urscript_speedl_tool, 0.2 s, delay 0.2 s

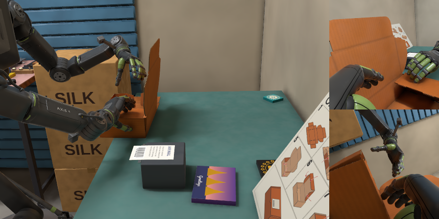R -146 447 1035, 52 63 58, -16 -59 79, 60, tips 15 9 124, 21 84 126, 4 84 125, -13 85 122, -27 87 109. L -166 376 1247, -10 76 -64, -71 40 58, 96, tips 15 12 123, 21 -106 124, 4 -107 125, -12 -107 122, -28 -104 102. Base. Camera 1297, -2 38 93, 100 5 0

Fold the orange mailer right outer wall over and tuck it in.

speedl(in_tool([-0.001, -0.001, 0.001, 0.00, 0.00, 0.00]), a=5) # right
rq_move(99) # right
set_thumb([0.000, 0.000, 0.000]) # right
set_index([0.004, 0.001, -0.005]) # right
set_middle([0.000, 0.000, 0.000]) # right
set_ring([0.000, 0.000, 0.000]) # right
set_little([0.000, 0.000, 0.000]) # right
speedl(in_tool([-0.032, -0.003, -0.031, 0.33, 0.98, -1.07]), a=5) # left
rq_move(0) # left
set_thumb([0.000, 0.000, 0.000]) # left
set_index([0.000, 0.000, 0.000]) # left
set_middle([0.000, 0.000, 0.000]) # left
set_ring([0.000, 0.000, 0.000]) # left
set_little([0.000, 0.000, 0.000]) # left
set_base([0.000, 0.000, 0.00])
